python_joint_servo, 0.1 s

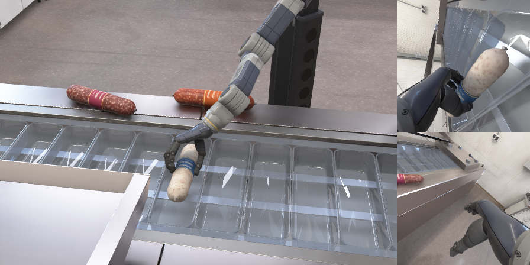R joints 80 82 -61 122 67 -93 61, 430 -317 1147, 9 13 -99, 91 -42 2, 96, tips 15 -12 123, 21 106 124, 4 106 125, -13 107 122, -28 104 102. L joints 12 57 43 36 8 -53 -108, 723 417 897, 42 38 -82, -71 70 -4, 50, tips 14 -16 124, 21 -80 126, 4 -81 126, -13 -76 121, -28 -77 109. Torso joints 636. Camera 1350 1362 1811, -48 -67 -57, -81 59 -1
right.servo_j([1.396, 1.438, -1.068, 2.127, 1.178, -1.620, 1.066])
right.gripper.move(0.096)
right.move_thumb(0.015, -0.012, 0.123)
right.move_index(0.021, 0.106, 0.124)
right.move_middle(0.004, 0.106, 0.125)
right.move_ring(-0.013, 0.107, 0.122)
right.move_little(-0.028, 0.104, 0.102)
left.servo_j([0.203, 0.993, 0.746, 0.631, 0.143, -0.924, -1.882])
left.gripper.move(0.050)
left.move_thumb(0.014, -0.016, 0.124)
left.move_index(0.021, -0.080, 0.126)
left.move_middle(0.004, -0.081, 0.126)
left.move_ring(-0.013, -0.076, 0.121)
left.move_little(-0.028, -0.077, 0.109)
torso.move(0.636)

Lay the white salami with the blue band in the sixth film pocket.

right.servo_j([1.398, 1.437, -1.068, 2.129, 1.178, -1.619, 1.065])
left.servo_j([0.217, 0.979, 0.746, 0.575, 0.167, -0.863, -1.923])
left.gripper.move(0.035)
left.move_thumb(0.016, -0.058, 0.109)
left.move_index(0.020, -0.056, 0.121)
left.move_middle(0.004, -0.066, 0.122)
left.move_ring(-0.013, -0.071, 0.121)
left.move_little(-0.028, -0.076, 0.109)
